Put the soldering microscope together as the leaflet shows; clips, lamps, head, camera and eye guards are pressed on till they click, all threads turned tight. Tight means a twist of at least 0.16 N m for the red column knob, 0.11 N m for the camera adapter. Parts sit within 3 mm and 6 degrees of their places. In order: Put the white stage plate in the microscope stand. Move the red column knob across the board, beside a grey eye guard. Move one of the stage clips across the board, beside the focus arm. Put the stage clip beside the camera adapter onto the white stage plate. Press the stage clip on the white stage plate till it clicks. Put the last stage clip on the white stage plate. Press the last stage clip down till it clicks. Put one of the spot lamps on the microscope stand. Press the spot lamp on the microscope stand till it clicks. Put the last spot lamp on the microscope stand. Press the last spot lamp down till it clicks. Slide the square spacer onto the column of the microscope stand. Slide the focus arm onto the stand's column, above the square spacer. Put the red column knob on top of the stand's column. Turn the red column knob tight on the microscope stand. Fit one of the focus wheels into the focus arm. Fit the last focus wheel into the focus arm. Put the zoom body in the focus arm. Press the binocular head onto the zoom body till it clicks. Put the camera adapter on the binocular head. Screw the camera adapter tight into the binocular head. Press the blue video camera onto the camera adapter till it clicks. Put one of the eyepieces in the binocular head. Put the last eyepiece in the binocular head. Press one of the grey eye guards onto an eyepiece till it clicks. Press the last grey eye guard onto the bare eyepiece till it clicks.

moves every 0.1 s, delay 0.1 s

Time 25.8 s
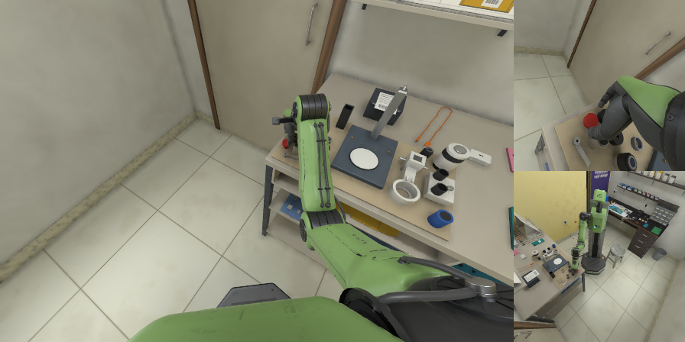C555 R526630377500600500493500600029t515516624i515578626m506543574r490540566e538621293

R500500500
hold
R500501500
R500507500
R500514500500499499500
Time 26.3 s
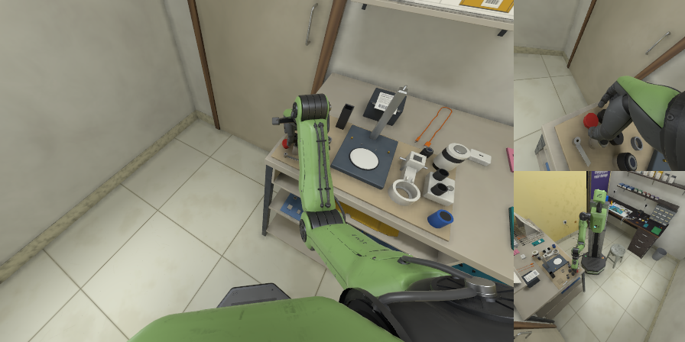C555 R526631377500600500493500600029t515516624i515578626m506543574r490540566e538621292

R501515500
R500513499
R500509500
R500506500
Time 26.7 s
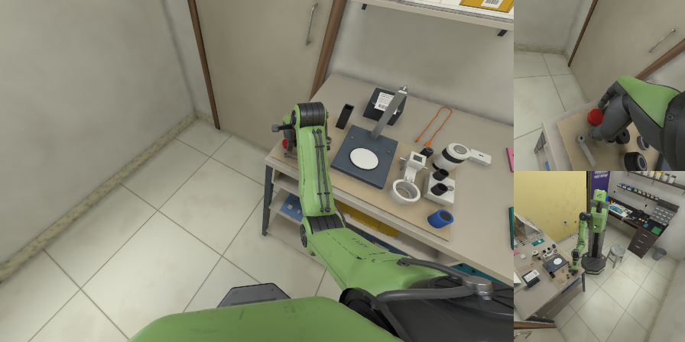C555 R526636377500600500492500600029t515516624i515578626m506543574r490540566e538623290

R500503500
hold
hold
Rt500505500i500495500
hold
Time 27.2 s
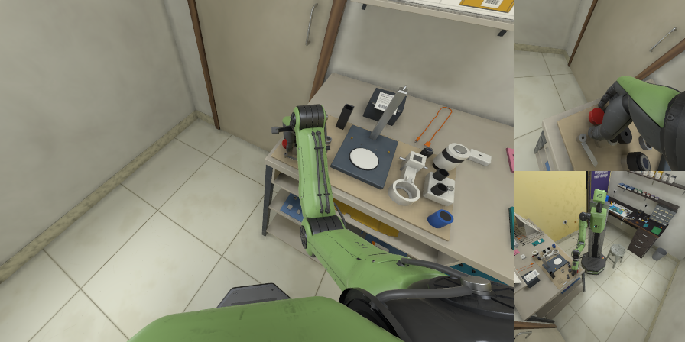C555 R526637377500600500492500600029t515516624i515578626m506543574r490540566e538623290

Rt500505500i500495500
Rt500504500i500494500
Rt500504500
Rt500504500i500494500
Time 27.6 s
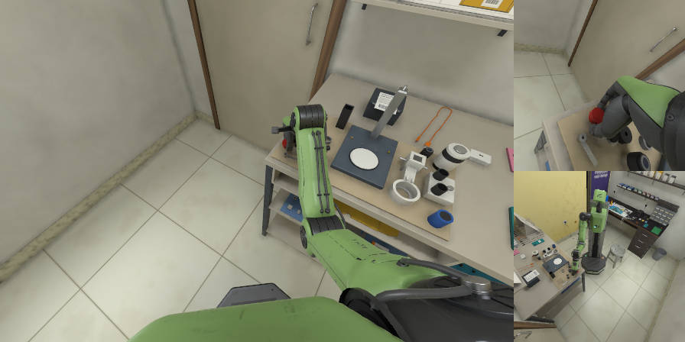C555 R526637377500600500492500600019t515522624i515570626m506543574r490540566e538623290

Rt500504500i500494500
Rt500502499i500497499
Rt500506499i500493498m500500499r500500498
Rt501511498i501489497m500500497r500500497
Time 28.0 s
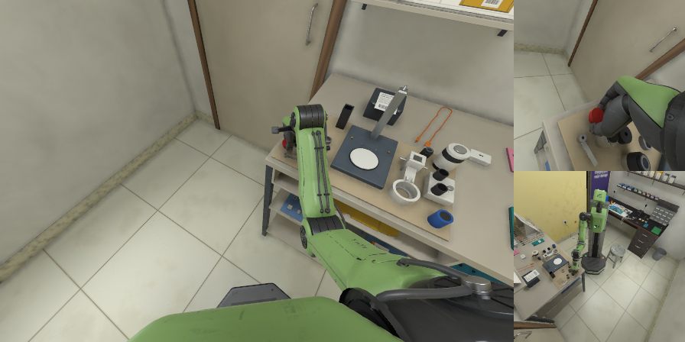C555 R526637377500600500492500600018t515523624i515568626m506543574r490540566e538623290

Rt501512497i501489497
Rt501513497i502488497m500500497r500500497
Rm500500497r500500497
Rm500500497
